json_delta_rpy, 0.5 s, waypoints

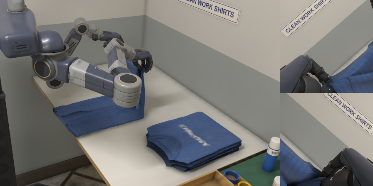R 543 -121 1062, 42 9 -91, 88 19 43, 0, tips 15 38 124, 21 53 126, 5 51 127, -12 47 122, -28 49 109. L 535 90 1062, 42 -8 -91, -89 18 -42, 0, tips 16 -38 124, 20 -52 126, 7 -52 126, -13 -47 122, -28 -49 109. Base. Camera -258 -1293 1692, 49 73 -47, 85 -53 7

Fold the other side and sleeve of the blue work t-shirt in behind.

{"right": {"position": {"x": 0.7, "y": 0.3, "z": -0.5}, "rotation": {"roll": -0.4, "pitch": 0.7, "yaw": 0.0}, "thumb": {"thumb_x": 5.3, "thumb_y": 37.4, "thumb_z": -20.9}, "index": {"index_x": -2.2, "index_y": -25.0, "index_z": -12.3}, "middle": {"middle_x": 0.1, "middle_y": -13.6, "middle_z": -8.2}, "ring": {"ring_x": -0.2, "ring_y": 0.4, "ring_z": -0.6}, "little": {"little_x": 0.2, "little_y": 0.8, "little_z": 0.4}}, "left": {"position": {"x": 0.9, "y": 0.3, "z": -0.4}, "rotation": {"roll": 0.1, "pitch": 0.6, "yaw": 0.0}, "thumb": {"thumb_x": 4.1, "thumb_y": -37.0, "thumb_z": -20.3}, "index": {"index_x": -1.3, "index_y": 22.9, "index_z": -11.3}, "middle": {"middle_x": -1.8, "middle_y": 12.5, "middle_z": -6.9}, "ring": {"ring_x": 0.1, "ring_y": -0.4, "ring_z": -0.1}, "little": {"little_x": 0.1, "little_y": -0.9, "little_z": 0.0}}, "base": {"forward": -123.2, "left": -3.3, "turn_left": 0.1}}
